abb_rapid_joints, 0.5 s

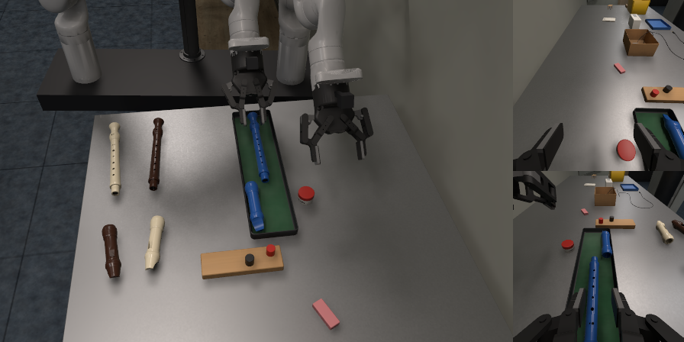R joints 64 44 -10 88 -101 -54 62, 480 196 944, 80 10 -59, 13 -99 0, 34. L joints 37 27 50 120 -129 17 115, 650 367 985, 77 12 -63, 15 -99 0, 85. Camera 1277 170 1649, -66 3 -75, 2 100 3
T_ROB_R: MoveAbsJ [64.3,43.6,-10.4,87.7,-100.8,-54.1,62.5], vmax, fine, tool0;
T_ROB_R: g_MoveTo 34.5;
T_ROB_L: MoveAbsJ [37.1,26.5,50.4,120.2,-128.7,17.5,115.2], vmax, fine, tool0;
T_ROB_L: g_MoveTo 85.4;

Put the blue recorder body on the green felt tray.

T_ROB_R: MoveAbsJ [63.3,36.6,-12.1,91.4,-103.7,-56.0,66.1], vmax, fine, tool0;
T_ROB_R: g_MoveTo 84.7;
